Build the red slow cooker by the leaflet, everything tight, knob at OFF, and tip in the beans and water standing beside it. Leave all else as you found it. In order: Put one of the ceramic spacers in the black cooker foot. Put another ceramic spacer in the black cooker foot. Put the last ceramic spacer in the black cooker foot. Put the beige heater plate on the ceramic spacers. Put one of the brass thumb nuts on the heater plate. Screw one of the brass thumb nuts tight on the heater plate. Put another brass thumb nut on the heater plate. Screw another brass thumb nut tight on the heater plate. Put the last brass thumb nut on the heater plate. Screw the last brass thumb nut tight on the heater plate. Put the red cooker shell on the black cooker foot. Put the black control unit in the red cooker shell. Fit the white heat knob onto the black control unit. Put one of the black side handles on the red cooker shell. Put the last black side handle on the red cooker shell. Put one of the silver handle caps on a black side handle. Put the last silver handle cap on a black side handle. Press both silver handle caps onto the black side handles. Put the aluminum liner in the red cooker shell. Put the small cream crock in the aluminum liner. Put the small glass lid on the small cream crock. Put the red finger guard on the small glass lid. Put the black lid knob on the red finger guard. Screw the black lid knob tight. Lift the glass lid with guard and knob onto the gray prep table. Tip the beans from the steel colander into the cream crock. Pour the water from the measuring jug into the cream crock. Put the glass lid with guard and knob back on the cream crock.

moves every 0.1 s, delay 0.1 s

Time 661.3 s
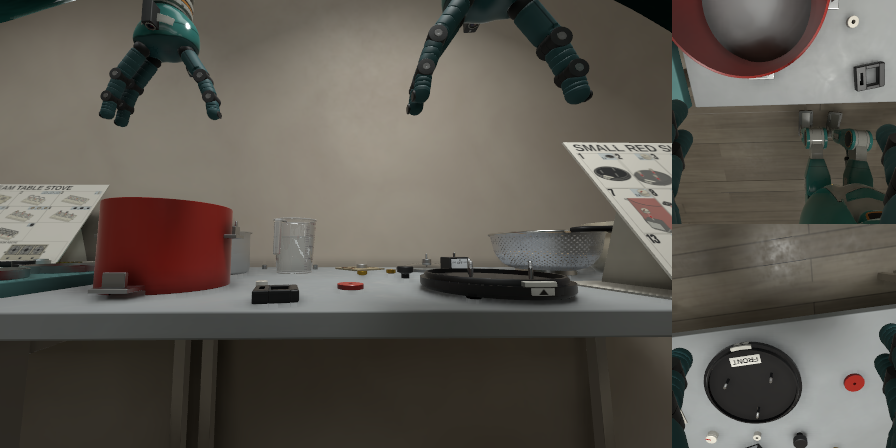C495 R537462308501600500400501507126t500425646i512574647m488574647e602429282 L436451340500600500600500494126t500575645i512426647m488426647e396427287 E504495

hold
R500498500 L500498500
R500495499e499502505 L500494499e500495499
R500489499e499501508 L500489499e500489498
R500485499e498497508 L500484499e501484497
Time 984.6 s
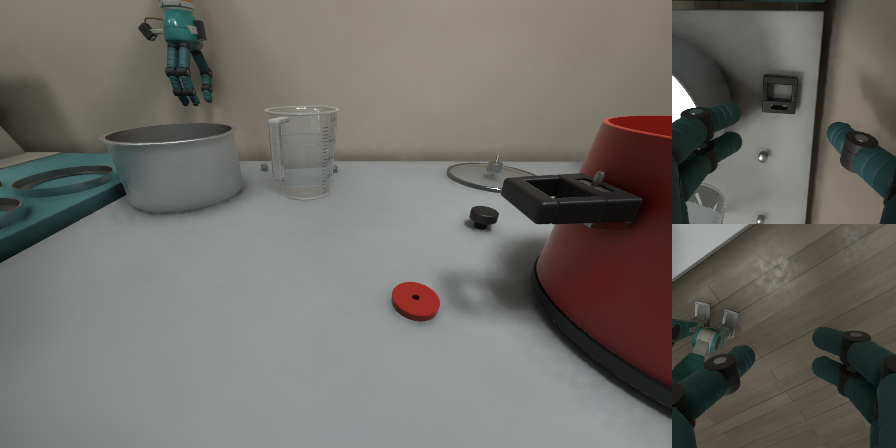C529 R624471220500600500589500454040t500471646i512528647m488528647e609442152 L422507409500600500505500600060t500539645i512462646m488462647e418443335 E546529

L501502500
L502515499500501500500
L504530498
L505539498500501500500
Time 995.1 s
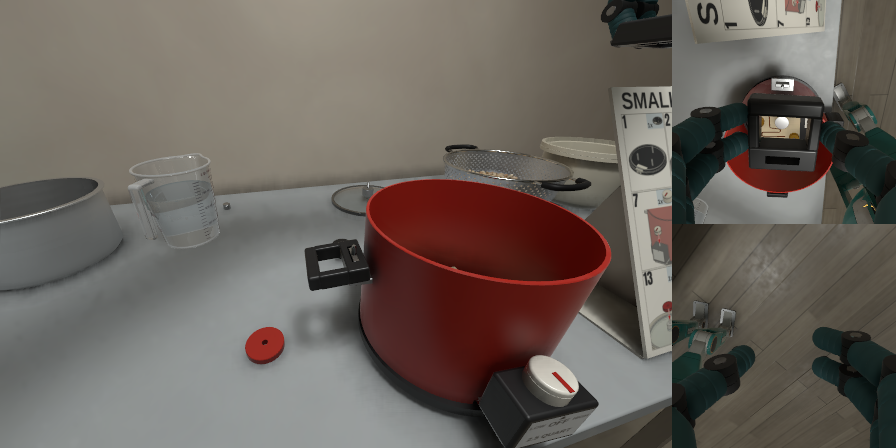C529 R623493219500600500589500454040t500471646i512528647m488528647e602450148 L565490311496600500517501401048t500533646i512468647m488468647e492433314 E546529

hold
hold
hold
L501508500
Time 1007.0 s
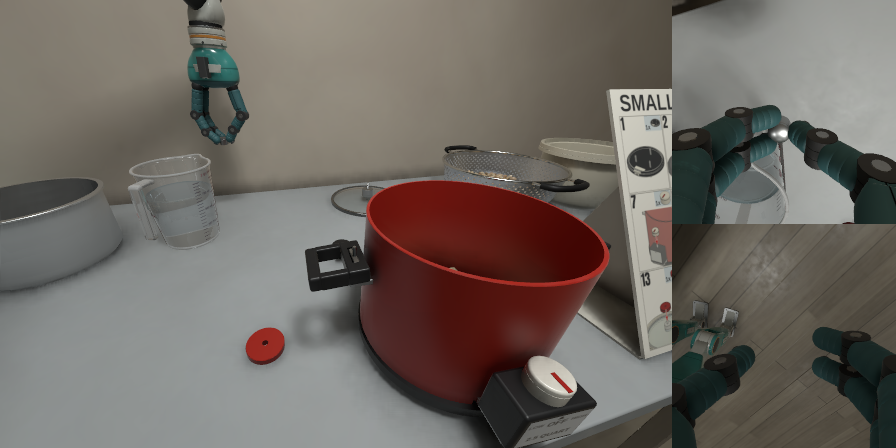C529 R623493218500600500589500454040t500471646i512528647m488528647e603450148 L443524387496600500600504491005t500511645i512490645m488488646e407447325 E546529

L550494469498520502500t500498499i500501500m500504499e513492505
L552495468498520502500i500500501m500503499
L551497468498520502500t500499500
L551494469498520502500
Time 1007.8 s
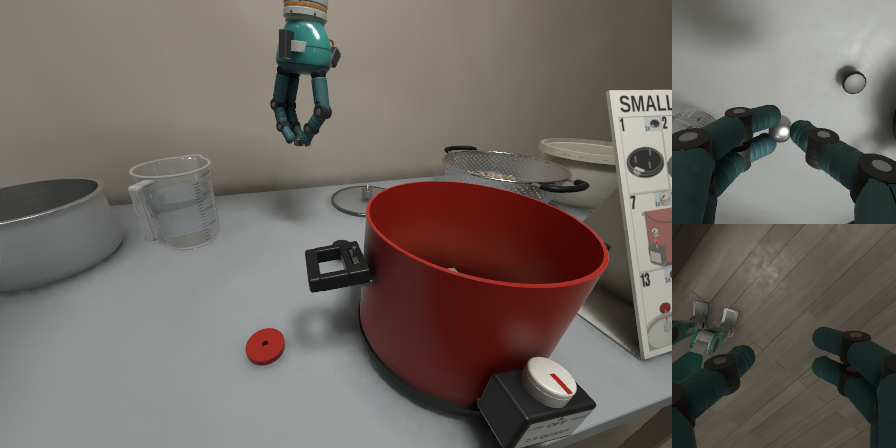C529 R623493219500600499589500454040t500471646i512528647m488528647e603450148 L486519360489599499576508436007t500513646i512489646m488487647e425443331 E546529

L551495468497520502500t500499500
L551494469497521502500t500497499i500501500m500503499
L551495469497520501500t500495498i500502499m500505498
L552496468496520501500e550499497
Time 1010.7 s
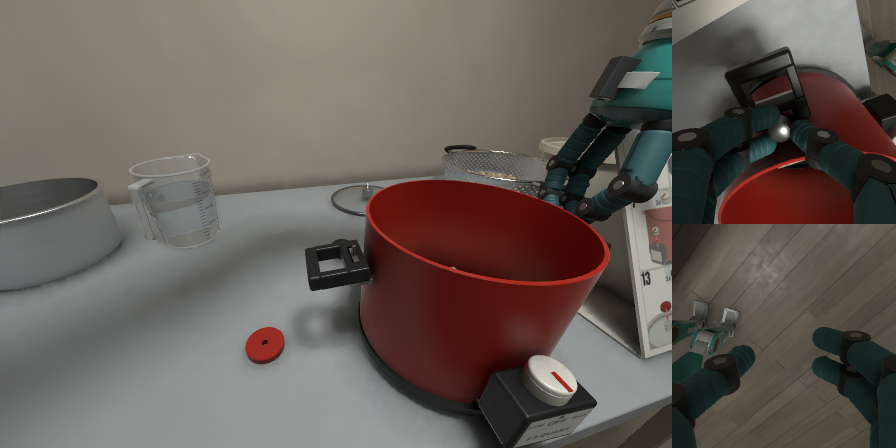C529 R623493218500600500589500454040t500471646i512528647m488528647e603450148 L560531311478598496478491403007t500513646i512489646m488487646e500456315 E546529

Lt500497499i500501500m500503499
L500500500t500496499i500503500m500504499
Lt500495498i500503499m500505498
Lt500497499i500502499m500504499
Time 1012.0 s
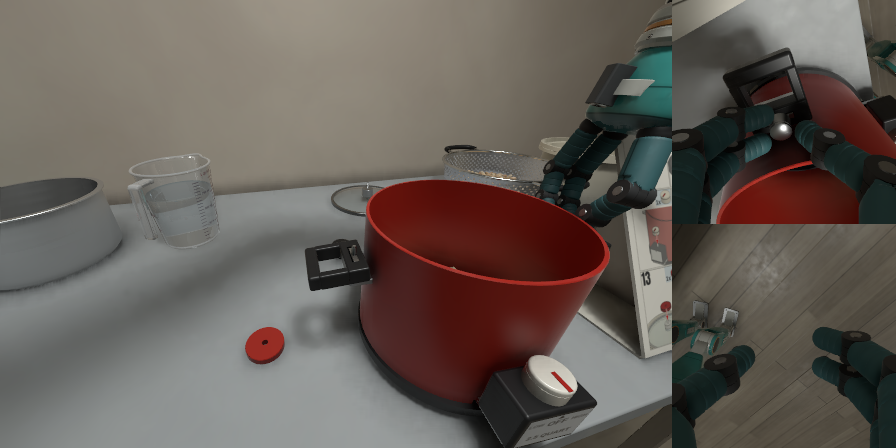C529 R623493218500600500589500454040t500471646i512528647m488528647e603450148 L560532311478598496478491403016t500517646i512484647m488484647e500457315 E546529

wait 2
L500490500
L499479501t500504500i500496500m500496500
L494467503501499500500t500505500i500495500m500495500
L486462505501497500500
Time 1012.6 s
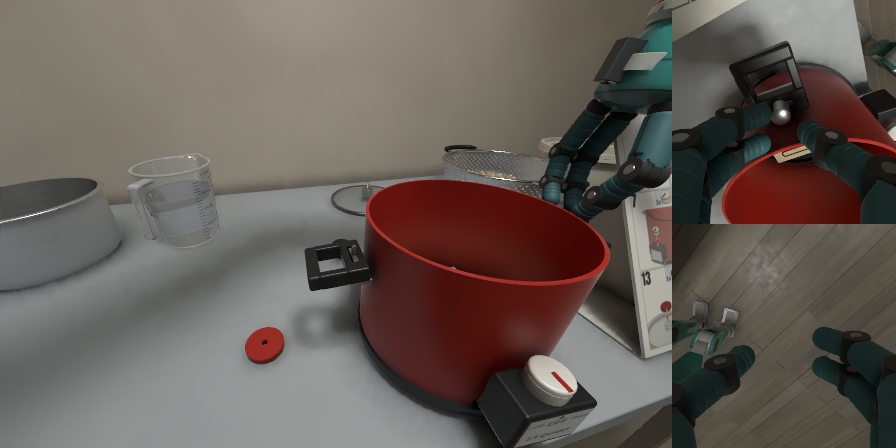C529 R623493219500600500589500454040t500471646i512528647m488528647e603450148 L559526311478598496478492403020t500519646i512482647m488482647e499454315 E546529

L471465513501493500500
L456476520502490500500
L447488524503488499500
L445496525503487499500e444486524
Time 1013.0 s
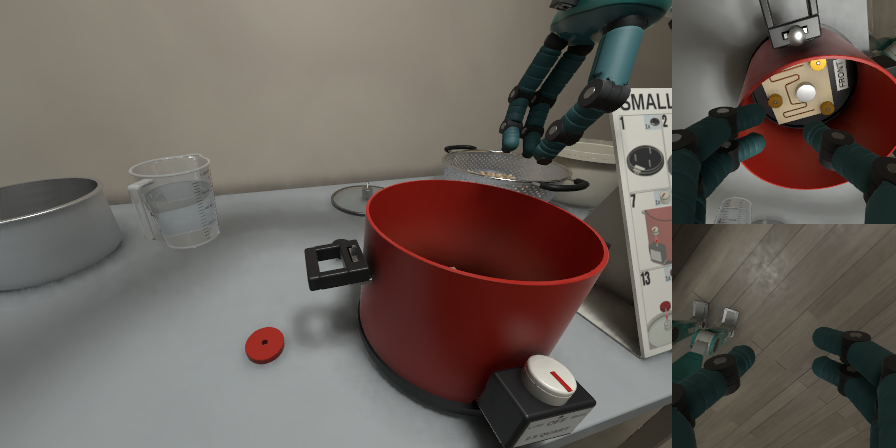C529 R623493218500600500589500454040t500471646i512528647m488528647e603450148 L542513319480598497492496400026t500522646i512479647m488479647e480443326 E546529

L445501525502487499500e444490519
L445502525502488499500e443494515
L445502525502488499500e442496511
L445504524502488499500e444499507
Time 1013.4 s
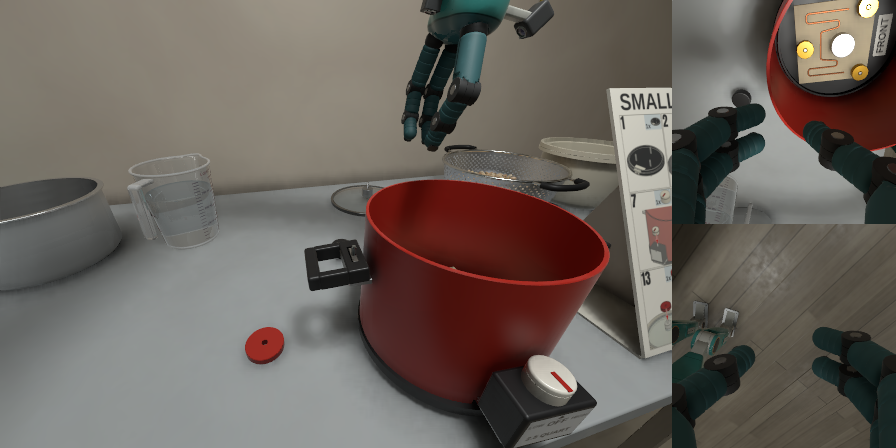C529 R623492219500600500589500454040t500471646i512528647m488528647e603450148 L519513330483599498510499401026t500522646i512479647m488479647e456440332 E546529

L445504525502487499500e444499502
L446502525502487499500
L445503525502488499500
L445505524502488499500
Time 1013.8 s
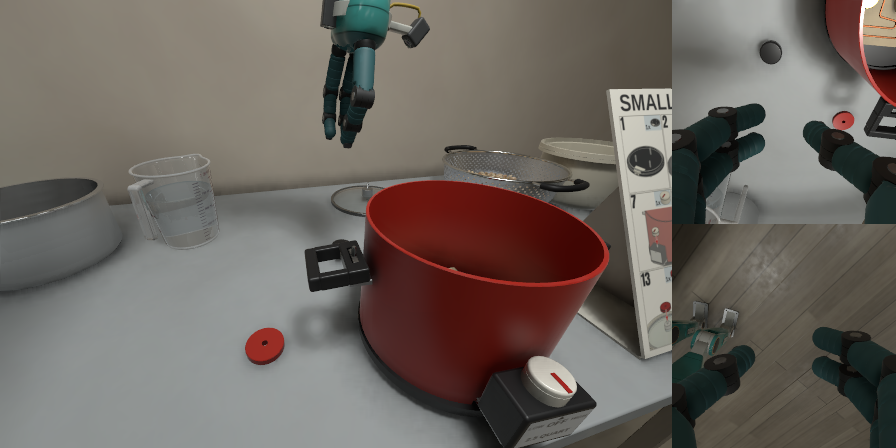C529 R623493218500600500589500454040t500471646i512528647m488528647e603450148 L498514339486599498527502404026t500522646i512479647m488479647e437440333 E546529

L445503525502487499500
L446503525502487499500
L446503526502488498500
L446503525502488498500
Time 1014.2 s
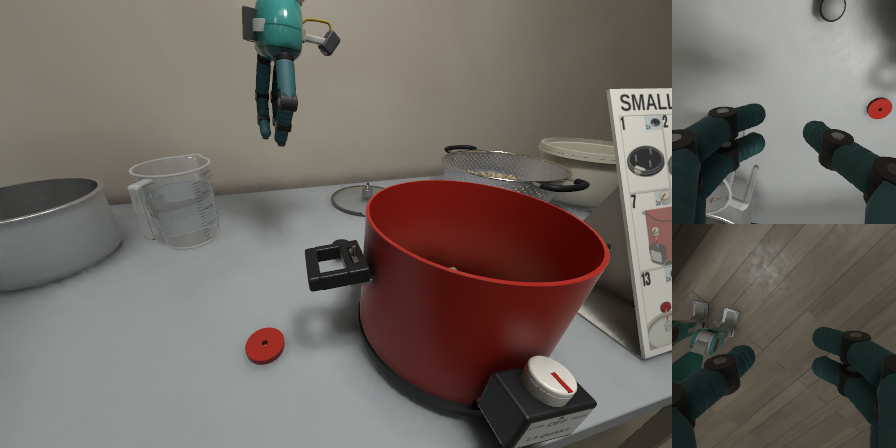C529 R623493218500600500589500454040t500471646i512528647m488528647e603450148 L471516351489599498546504411026t500522646i512479647m488479647e410442326 E546529

L446503525502488499500
L446503525501487499500
L446503525501487499500
L445503526502488498500
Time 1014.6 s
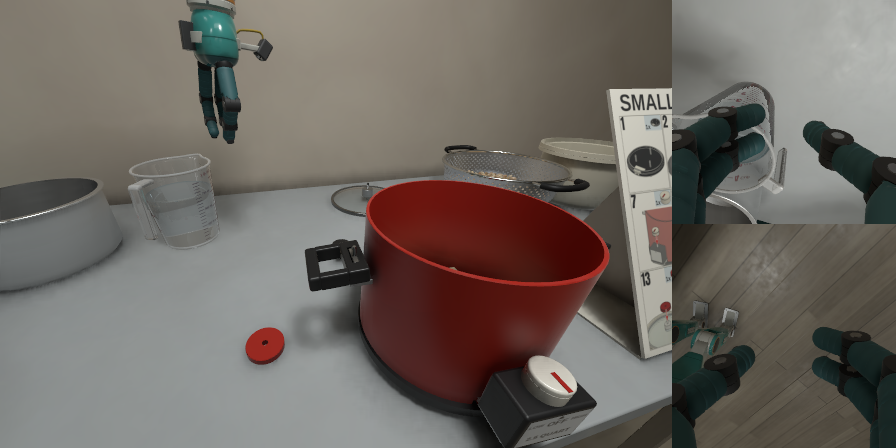C529 R623493218500600500589500454040t500471646i512528647m488528647e603450148 L448517362491600498562504422026t500522646i512479647m488479647e396444317 E546529

L445504526502488498500
L445504525501487499500e484504486
L446503525501487499500
L447503525502488499500
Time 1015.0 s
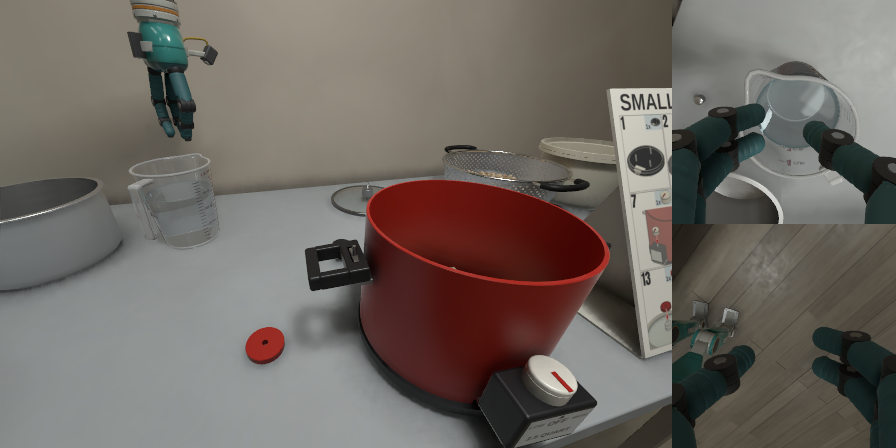C529 R623493219500600499589500454040t500471646i512528647m488528647e603450148 L424518372494600498576503435026t500522646i512479647m488479647e389444311 E546529

L450503523502489499500
L456507521501490499500
L465519517501490499500
L474532513501489499500
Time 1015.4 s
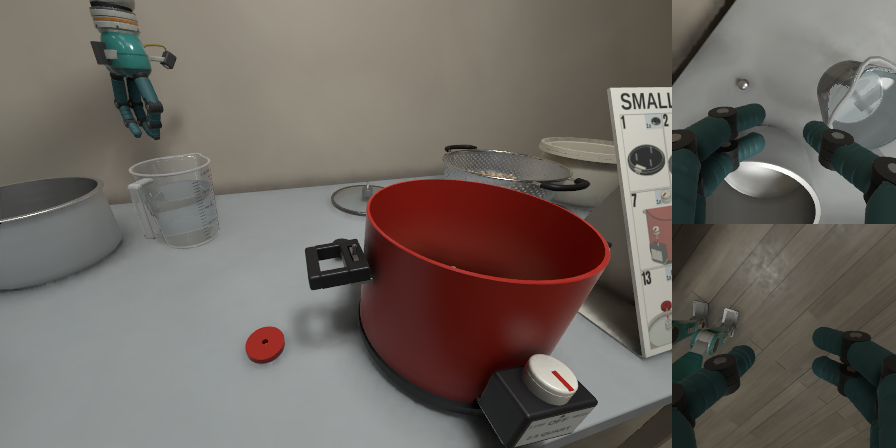C529 R623492218500600500589500454040t500471646i512528647m488528647e603450148 L405522381496600499585503448026t500522646i512479647m488479647e390445312 E546529

L479544510501488499500
L480552509501488498500
L481550508501489499500
L484544507501491499500
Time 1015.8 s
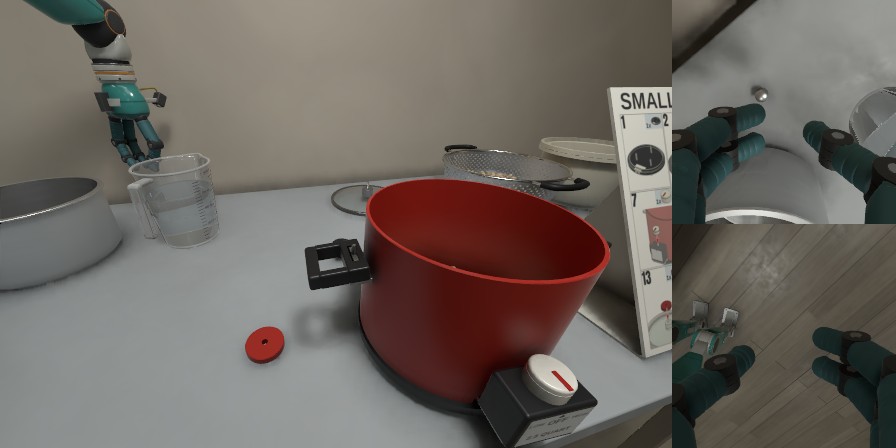C529 R623492219500600500589500454040t500471646i512528647m488528647e603450148 L397540384499600499592501461026t500522646i512479647m488479647e395447317 E546529

L490534505501494499500
L495523502501497500500
L498512500
hold
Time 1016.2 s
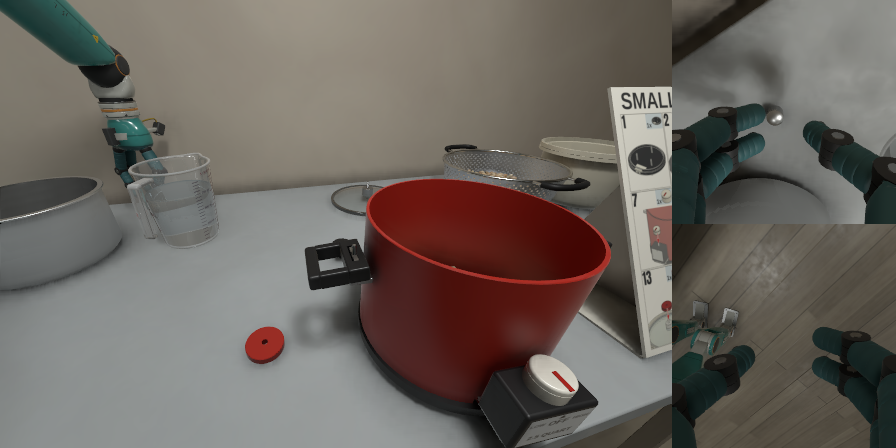C529 R623492219500600500589500454040t500471646i512528647m488528647e603450148 L393553386499600500595501468026t500522646i512479647m488479647e401454324 E546529

hold
hold
L499506499500500499500
L497512497
L496517496
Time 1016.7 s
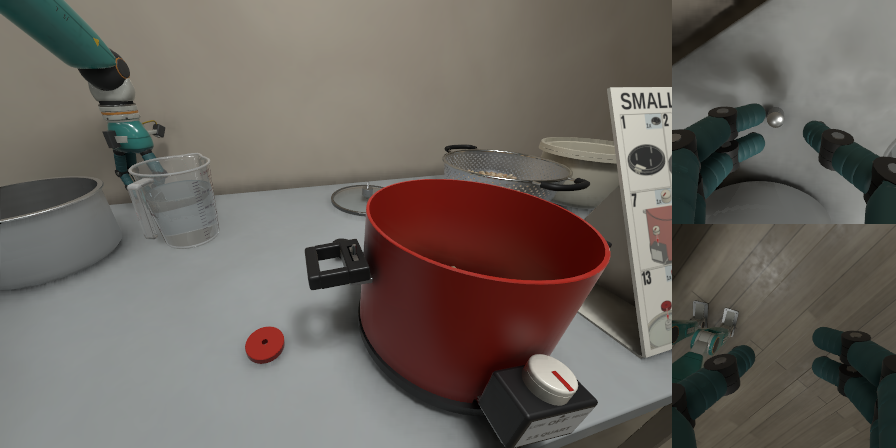C529 R623492219500600500589500454040t500471646i512528647m488528647e603450148 L393555386500600500595500468026t500522646i512479647m488479647e402455325 E546529

L497518497500499500500
L498516498
L500513500
L500509500
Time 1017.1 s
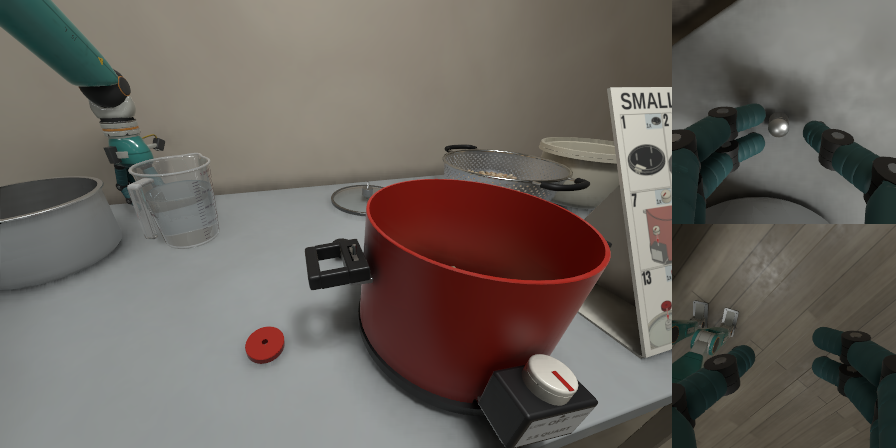C529 R623492219500600500589500454040t500471646i512528647m488528647e603450148 L392561385500600500595500469026t500522646i512479647m488479647e403458326 E546529

L501506500
L500503500
hold
hold
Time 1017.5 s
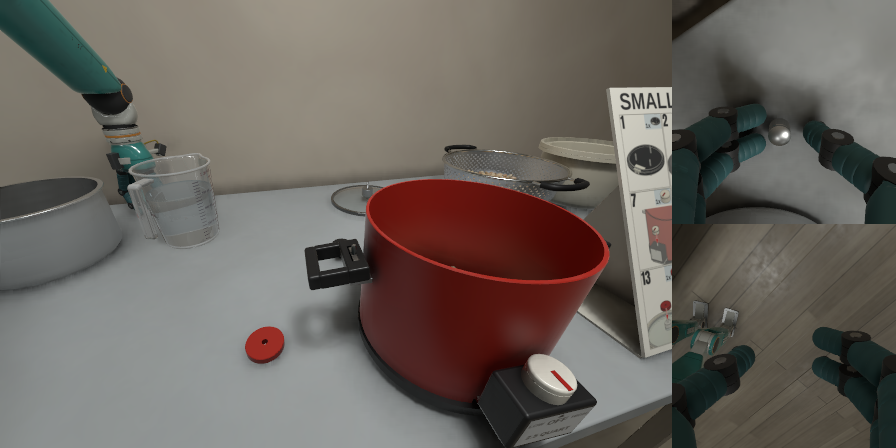C529 R623492218500600500589500454040t500471646i512528647m488528647e603450148 L391563385500600500595500469026t500522646i512480646m488480646e404460327 E546529

L501500500
L501498500t500496500i500503500m500503500
L501498500t500495500i500505500m500504500
Lt500495500m500505500
Lt500495500i500505500m500505500
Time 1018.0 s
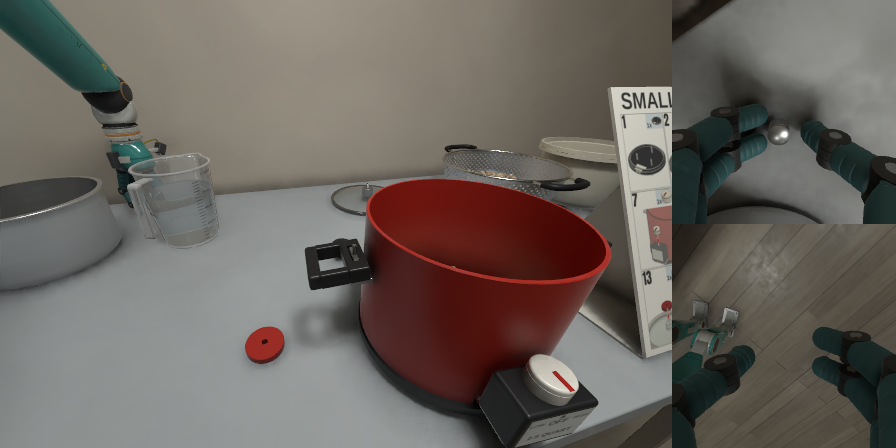C529 R623492219500600500589500454040t500471646i512528647m488528647e603450148 L392563385500600500595500469021t500520646i512482647m488481646e404459326 E546529

Lt500495500i500505500m500505500
Lt500496499i500503499m500503499
Lt500488495i500509497m500509497
Lt500484492i500512495m500512495
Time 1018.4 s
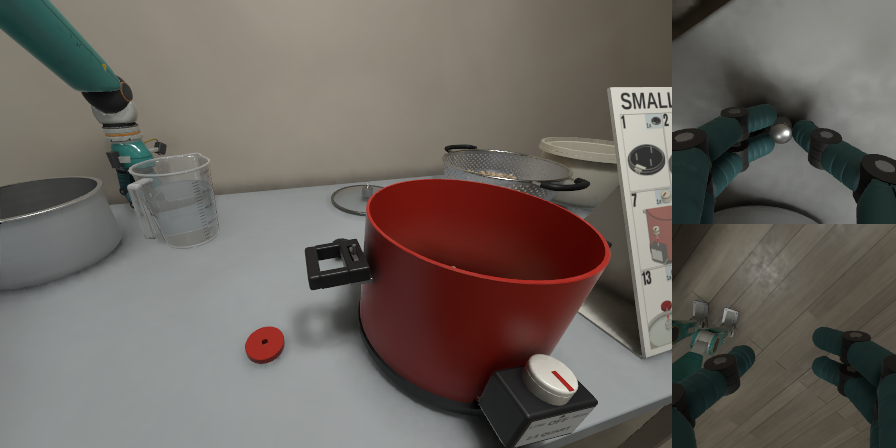C529 R623492219500600500589500454040t500471646i512528647m488528647e603450148 L392563385500600500595500469010t500514645i512488646m488486646e404459326 E546529

Lt500489495i500508497m500510496
Lt500492497i500505498m500511496
hold
Li500504499m500510496
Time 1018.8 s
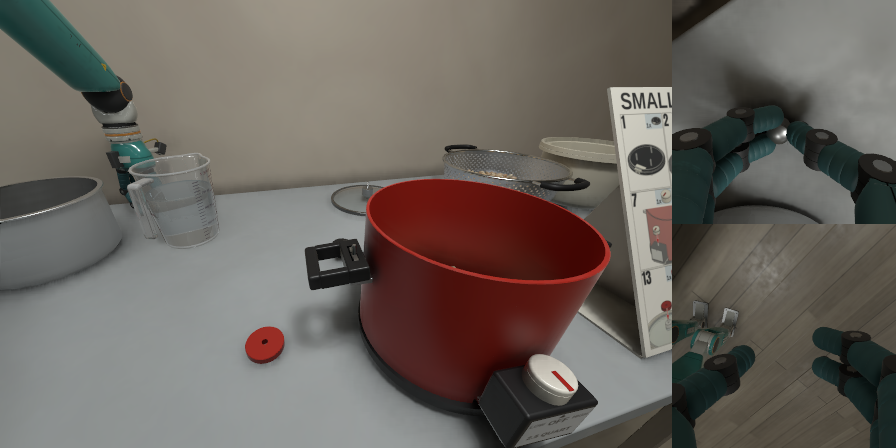C529 R623492218500600500589500454040t500471646i512528647m488528647e603450148 L392563385500600500595500469004t500511644i512491645m488487646e404459326 E546529

Lt500493497i500503499m500509497
L500498500i500502499m500508497
L500490500t500494498
L501478499t500495498i500502499m500507497
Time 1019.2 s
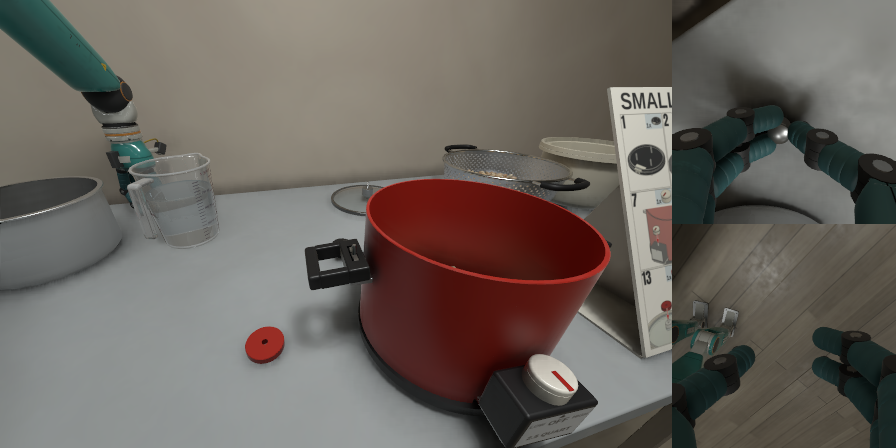C529 R623492218500600500589500454040t500471646i512528647m488528647e603450148 L392563385500600500595500469005t500511644i512491645m488487646e403459326 E546529

L504464497500498499500
L508454494500496499500
L513448490499493499500
L518444487498491498500t500493497i500503499m500508497
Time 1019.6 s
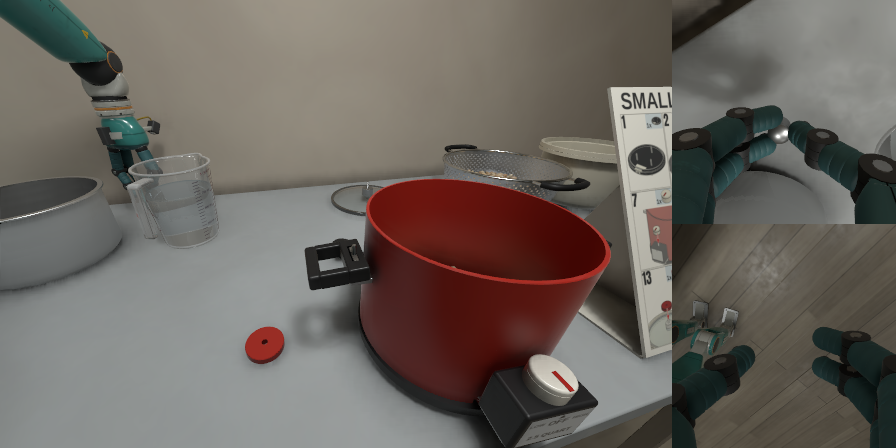C529 R623492219500600500589500454040t500471646i512528647m488528647e603450148 L394546383501600500596499473005t500511644i512491645m488487646e394448317 E546529

L520444486498490498500t500492497i500504499m500509497
L521448485498491498500
L525461481498491498500m500510497
L532475477498490498500
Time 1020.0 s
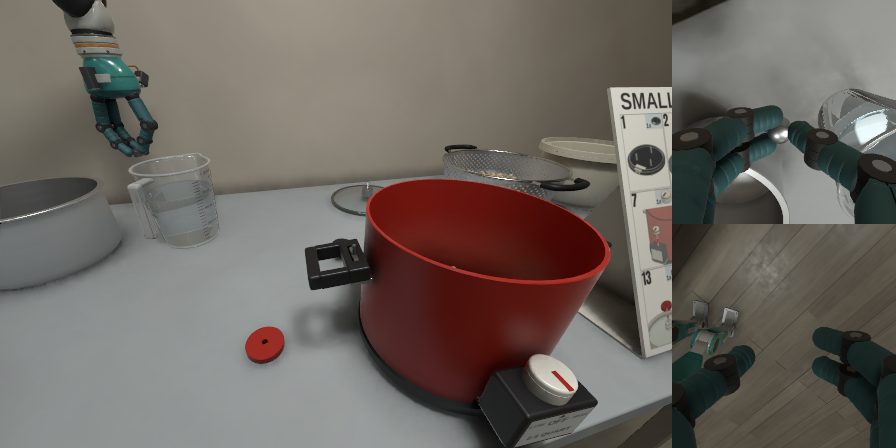C529 R623492219500600500589500454040t500471646i512528647m488528647e603450148 L402525378503600499599497485005t500511644i512491645m488487646e387444309 E546529

L540487472498490498500t500493497m500508497
L547494467498490498500t500496499i500502500m500506498e493499490
L550498465498490498500t500498499i500501500m500504498e495501494
L551498465497489498500t500499500i500499500m500503499
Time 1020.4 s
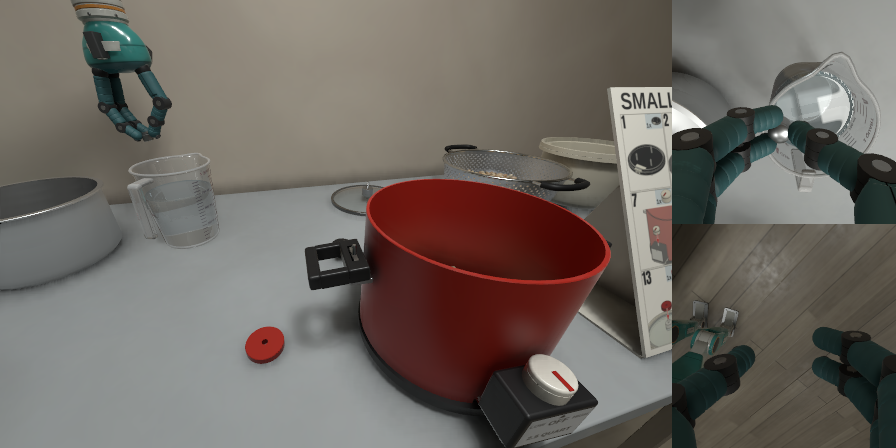C529 R623492219500600499589500454040t500471646i512528647m488528647e603450148 L421518364506600499600494502005t500512645i512491646m488488646e382442302 E546529

L550498465497489498500
L550499464498489498500
L550498464498489498500
L550498464497489498500t500498499
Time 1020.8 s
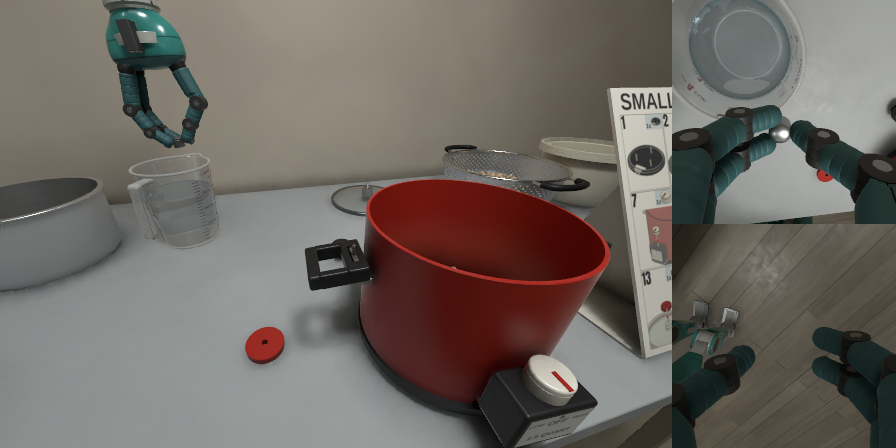C529 R623492219500600499589500454040t500471646i512528647m488528647e603450148 L440518351509600498598492516007t500513645i512490646m488487647e383441302 E546529

L550499465497490498500
L550499465497490498500
L550498465497489499500
L550498465497489499500
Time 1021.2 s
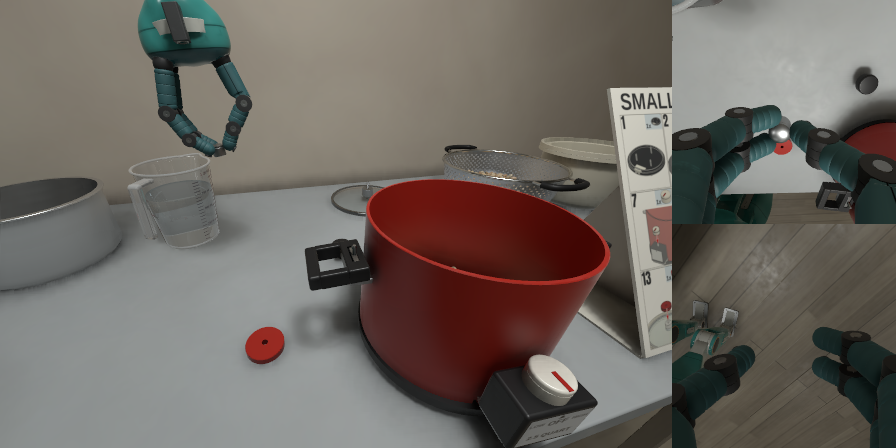C529 R623492219500600499589500454040t500471646i512528647m488528647e603450148 L465517334512599496594490533007t500513645i512490646m488487647e391442312 E546529

L550498464498489498500
L550498465498489498500e537503528
L550498465497489498500e545501528
L550498466497489499500
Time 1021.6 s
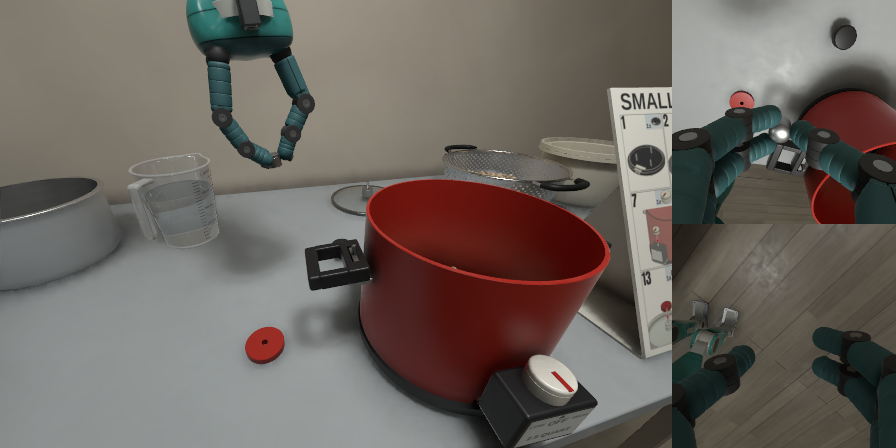C529 R623492218500600500589500454040t500471646i512528647m488528647e603450148 L487516319515599495587489547007t500513645i512490646m488487647e408443325 E546529

L550499465497489499500
L550498465497489498500
L549498465497489498500i500501500m500504499
L549499466498490499500e562499510
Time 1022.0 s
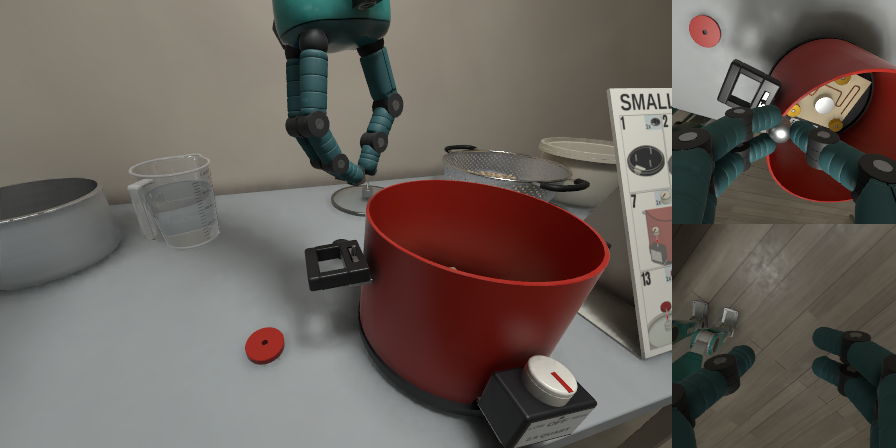C529 R623493218500600499589500454040t500471646i512528647m488528647e603450148 L506516306518598494580489559007t500513645i512490646m488487647e426444332 E546529

L545499469498491499500m500504498e558499504
L540499473498491499500e550500500
L529498480498493499500e536499497
L520499486498496499500m500503499
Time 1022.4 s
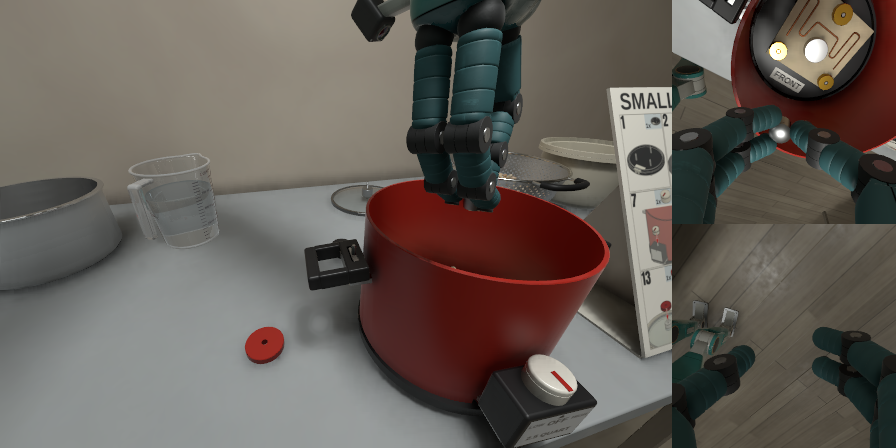C529 R623492219500600499589500454040t500471646i512528647m488528647e603450148 L527515291520598493570491571007t500513645i512490646m488488646e455444334 E546529

L510500493499498499500t500497499
hold
Lm500504499
hold
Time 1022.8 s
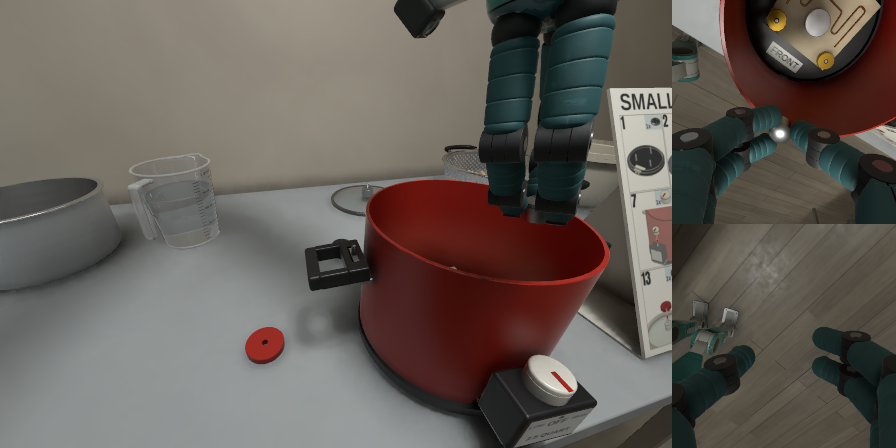C529 R623493219500600500589500454040t500471646i512528647m488528647e603450148 L531515289521597492567491573007t500513645i512490646m488487646e458444333 E546529

hold
hold
Lm500503499
L499500500t500498500
hold
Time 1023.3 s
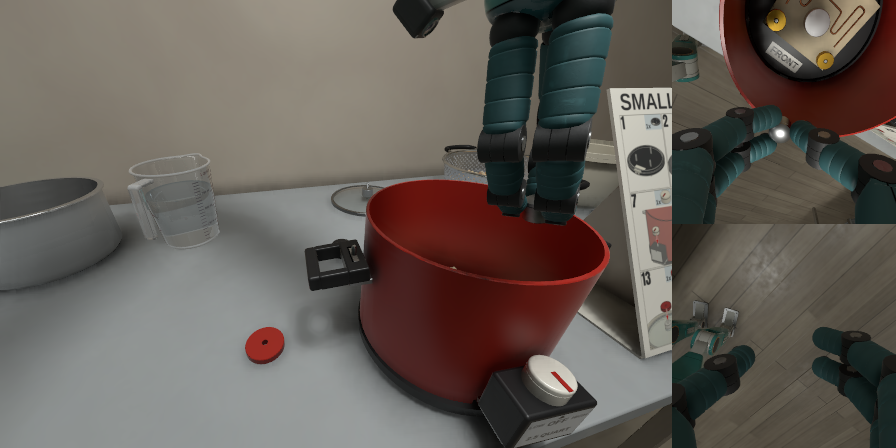C529 R623493219500600500589500454040t500471646i512528647m488528647e603450148 L531515289521597492568491573007t500513645i512490646m488487646e458444334 E546529

Lt500498499
hold
Li500499500m500502499
Lt500499499 B500500504
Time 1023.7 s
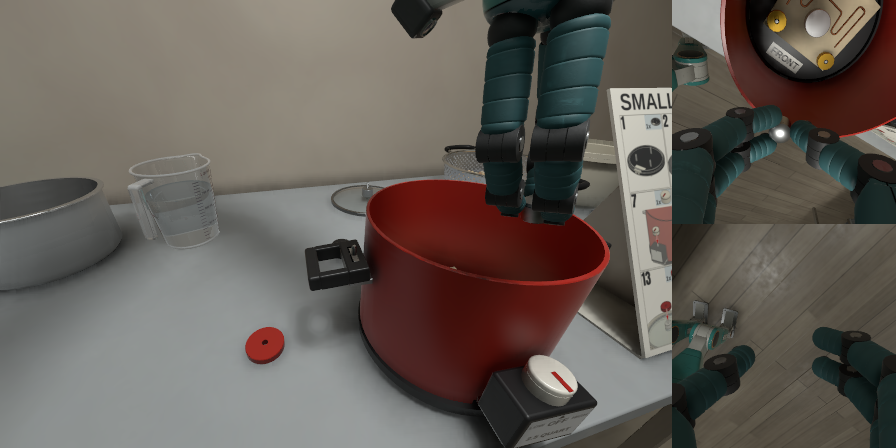C529 R623493218500600500589500454040t500471646i512528647m488528647e603450148 L531515289521597492568491573007t500513645i512490646m488487646e457444334 E546529

Lt500498499m500503499 B501498514
Li500501500 B502494528
Lt500495498i500503499m500505498 B504491542
Lt500494498m500506498 B506489555
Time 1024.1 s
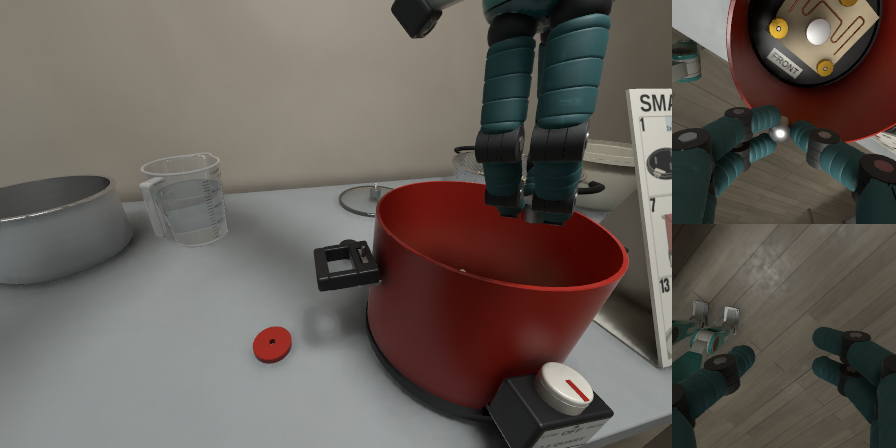C529 R623492218500600500589500454040t500471646i512528647m488528647e603450148 L531515289521597492568491573007t500513645i512490646m488487646e458444333 E546529

B507487564
Lt500495499 B507486571
Lt500496499m500505498 B507485573
Lt500497499 B507485573
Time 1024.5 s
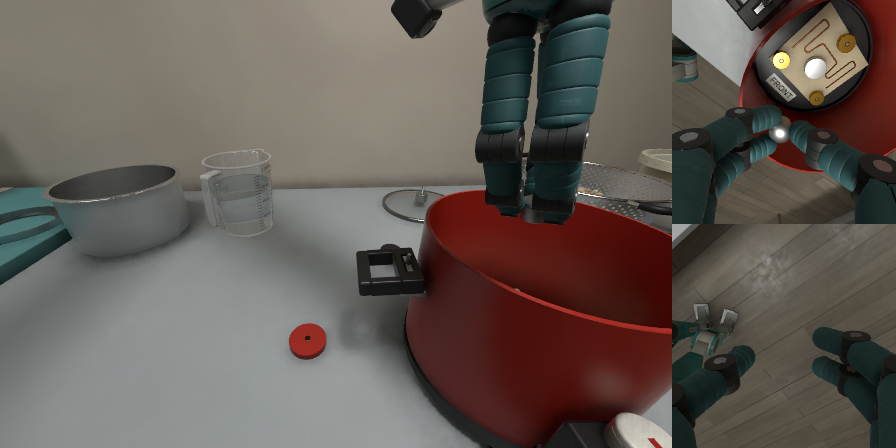C529 R623493219500600499589500454040t500471646i512528647m488528647e603450148 L531515289521597492567491573006t500512645i512490646m488488646e457444333 E546529

Li500501499m500503499 B507486569
Lt500498499 B506488563
L500500501m500502499 B505490552
Lt500498499m500503499 B504492541
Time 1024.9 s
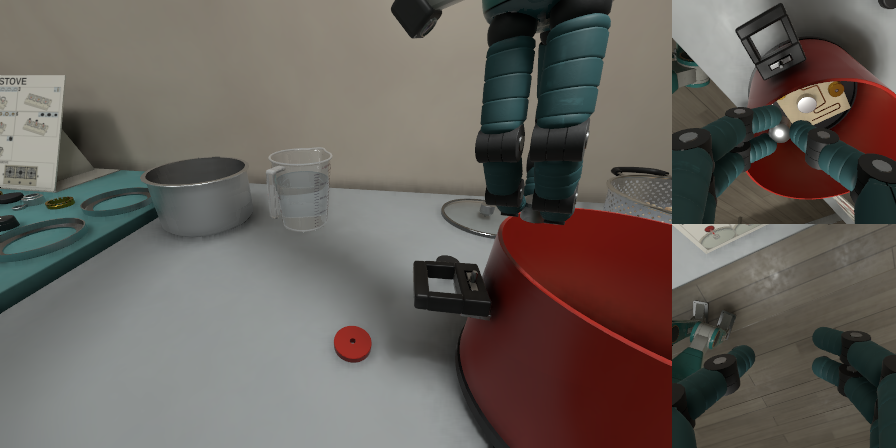C529 R623493219500600499589500454040t500471646i512528647m488528647e603450148 L531515289521597492568491573007t500512645i512490645m488488646e457444334 E546529

Li500501500 B502495526
Lt500496499m500504499 B501497512
Li500502500
hold
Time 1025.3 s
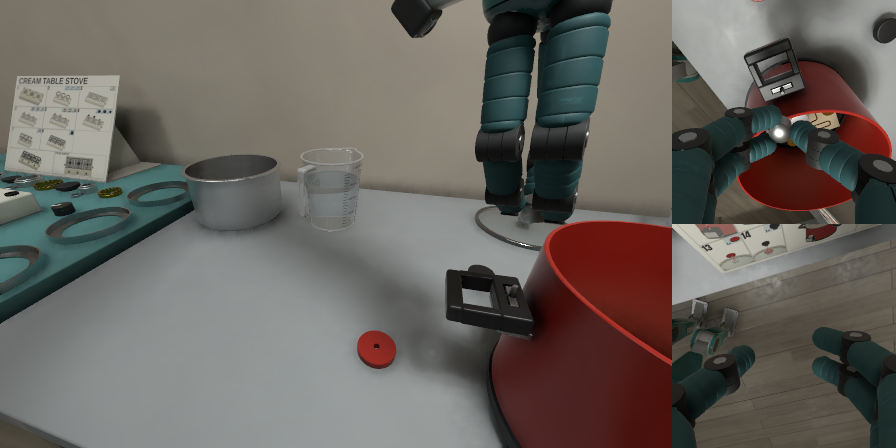C529 R623493219500600499589500454040t500471646i512528647m488528647e603450148 L531515289521597492568491573007t500512645i512490646m488487646e457444334 E546529

Lt500498499i500502499
Lt500499499i500501499m500503499
hold
Li500499500m500502499
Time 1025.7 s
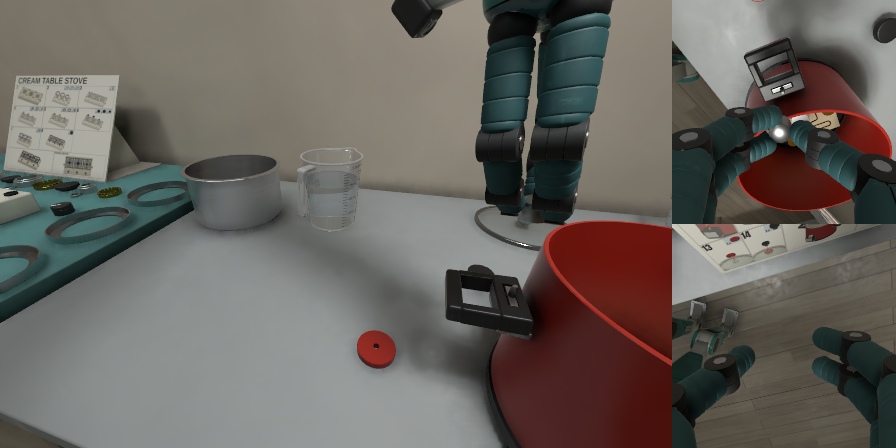C529 R623493219500600500589500454040t500471646i512528647m488528647e603450148 L531515289521597492568491573007t500513645i512490645m488488647e457444334 E546529

Lt500497499i500500501m500503499
Lt500496499i500502500m500504499
Lt500495498i500503499m500505498
E499500
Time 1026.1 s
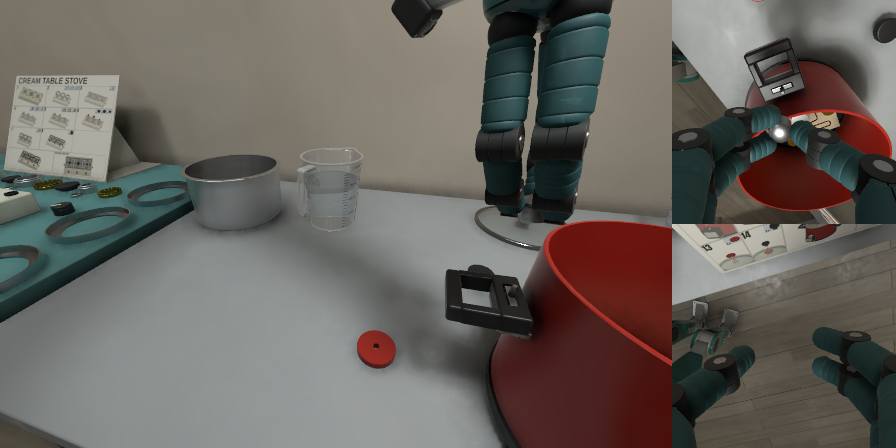C529 R623493219500600500589500454040t500471646i512528647m488528647e603450148 L531515289521597492568491573007t500513645i512490646m488488647e457444334 E546529

Lt500496499 E486500
E460500
E427500
E394500
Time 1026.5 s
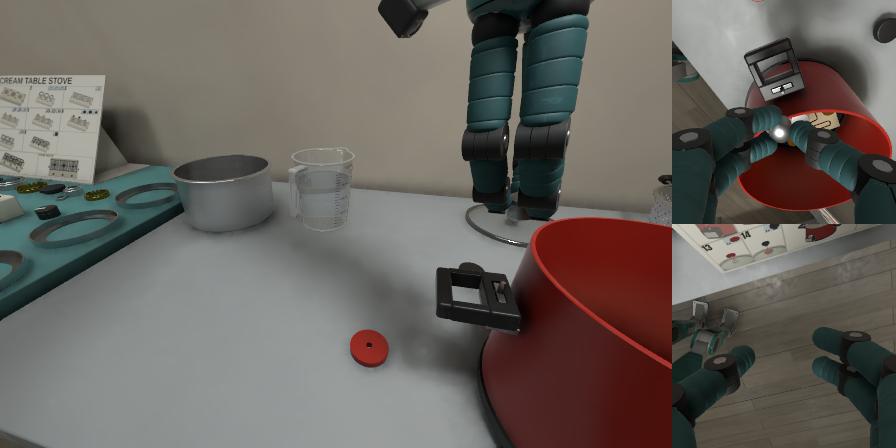C529 R623493225500600500591500458040t500471646i512528647m488528647e607450154 L528515290522597493564491577006t500513645i512490645m488488646e452444331 E543529

E370500
E357500
E357500
E371500
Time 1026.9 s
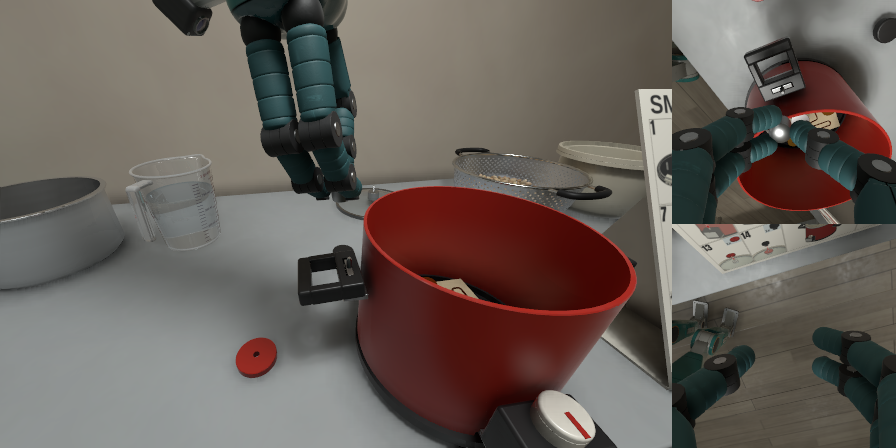C529 R604493293500600500599500515040t500471646i512528647m488528647e629450225 L488515296522597506511491599006t500513646i512490645m488488646e402444288 E510529

E396500
E431500
hold
hold
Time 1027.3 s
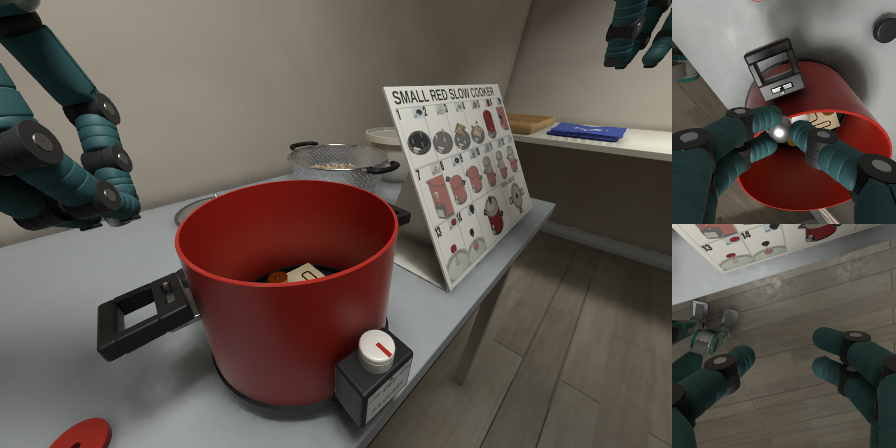C529 R566493331500600500584500555040t500471646i512528647m488528647e618450279 L460515285517597515469491595006t500513646i512490645m488488646e385444242 E485529

hold
hold
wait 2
L500501500
L500508500t500497499i500501500m500502499
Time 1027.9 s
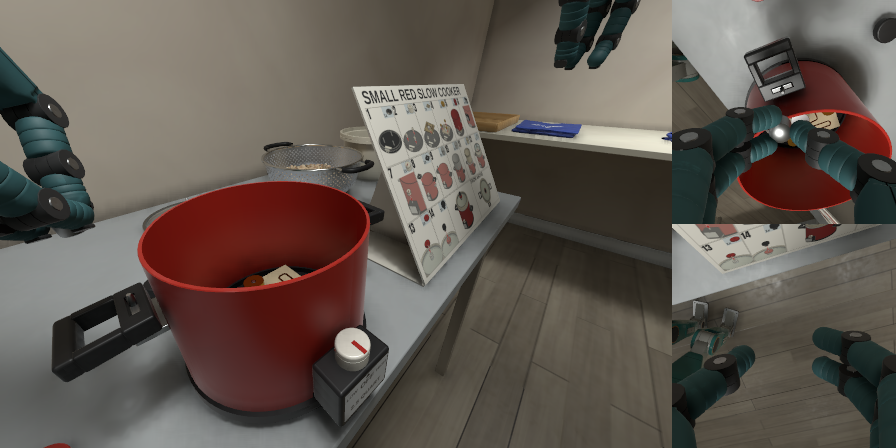C529 R563493333500600500582500557040t500471646i512528647m488528647e616450283 L458515284517597515466491594006t500513646i512490645m488488646e385444239 E483529

L499515500t500498499
L499517500
L499514501t500499499i500500499m500502499
L500508500i500499500m500501500
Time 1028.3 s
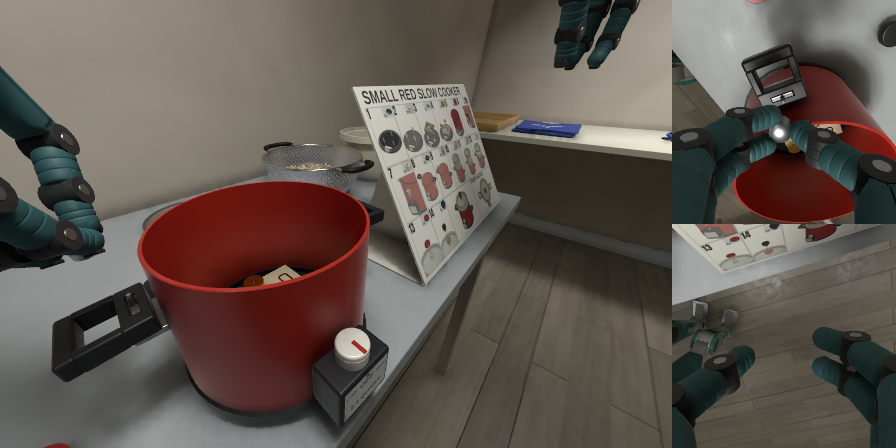C529 R563493333500600500582500557040t500471646i512528647m488528647e616450283 L458520284517597515466491594007t500513646i512490646m488488646e385447240 E483529

L500503500
Lt500496499i500501500m500503499
Lt500495498i500503499m500505498
hold
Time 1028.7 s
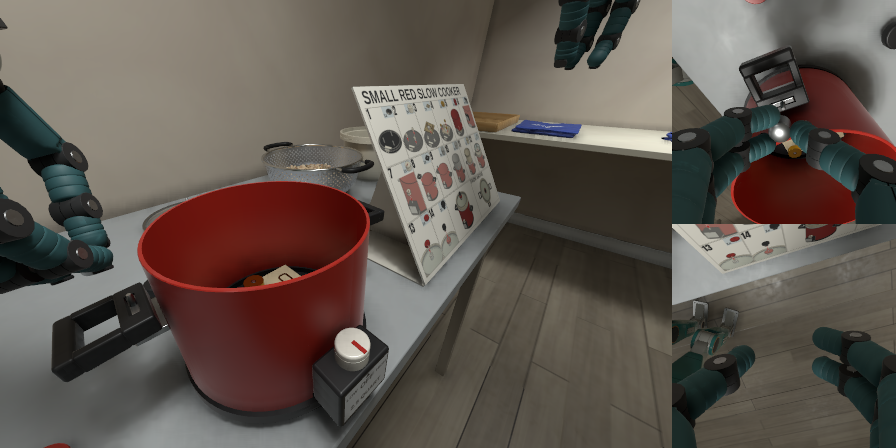C529 R563493333500600500582500557040t500471646i512528647m488528647e616450283 L458522284517597515466491594007t500512645i512489646m488487647e384448240 E483529

Lt500496499
Lt500497499
hold
Lt500497499m500504499
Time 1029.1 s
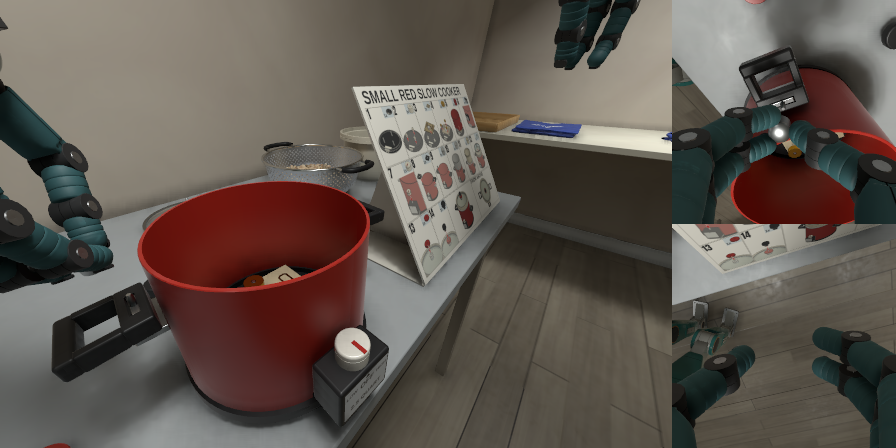C529 R563493333500600500582500557040t500471646i512528647m488528647e616450283 L458522284517597515466491594006t500512645i512490646m488487646e384448240 E483529

Lt500498499
Li500502499m500503499
hold
L499500499
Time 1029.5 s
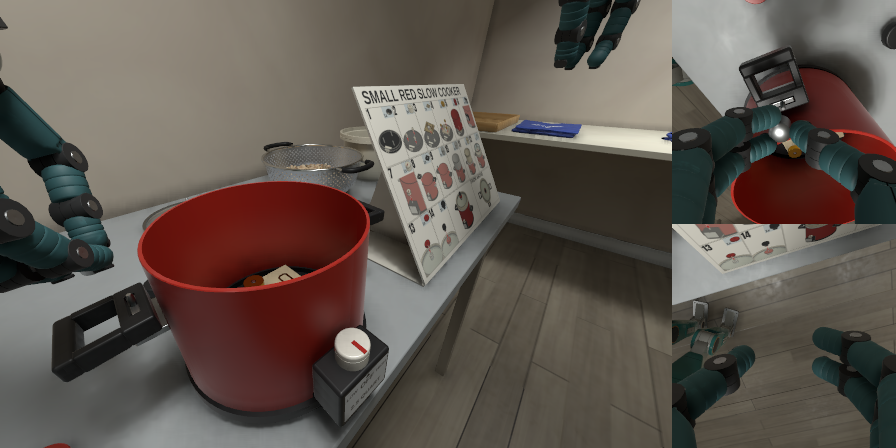C529 R563493333500600500582500557040t500471646i512528647m488528647e616450283 L458522284517597515466491594007t500513645i512490646m488488646e385448240 E483529

L497501497i500501500
L496501497t500497499
Lm500503499
L499500499i500502499
